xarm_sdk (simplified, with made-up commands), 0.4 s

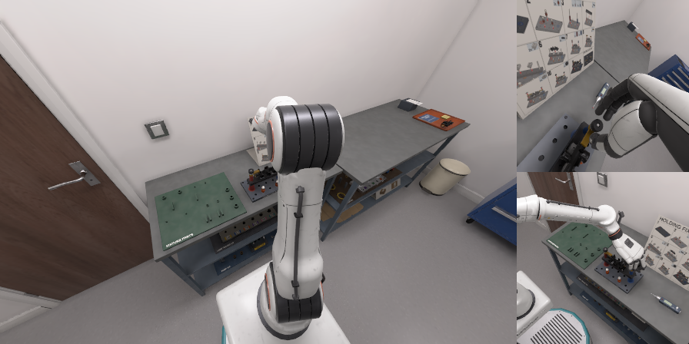R 567 -318 166, -1 1 -100, 15 -99 -1, 39, tips 22 36 177, 34 96 178, 9 96 178, -14 57 94, -31 56 84. Base. Head -28 45. Camera 13 117 745, 63 -34 -70, -47 -88 0
arm.set_servo_cartesian([566.5, -318.1, 166.0, -179.4, 0.6, 8.4])
arm.set_gripper_position(241)
arm.move_thumb(21.6, 36.2, 176.8)
arm.move_index(34.0, 96.2, 178.3)
arm.move_middle(8.8, 96.2, 178.0)
arm.move_ring(-13.8, 56.9, 93.5)
arm.move_little(-30.6, 55.7, 84.4)
base.move(0.0, 0.0, 0.0)
head.move(-28.3, 44.6)

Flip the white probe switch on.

arm.set_servo_cartesian([562.1, -325.9, 179.4, -179.2, -0.1, 33.1])
arm.set_gripper_position(257)
arm.move_thumb(21.6, 34.2, 176.8)
arm.move_index(34.0, 99.2, 178.3)
arm.move_middle(8.8, 99.1, 178.0)
arm.move_ring(-13.9, 56.6, 93.2)
arm.move_little(-29.8, 55.8, 83.9)
base.move(0.1, 0.0, 0.0)
head.move(-28.2, 44.6)
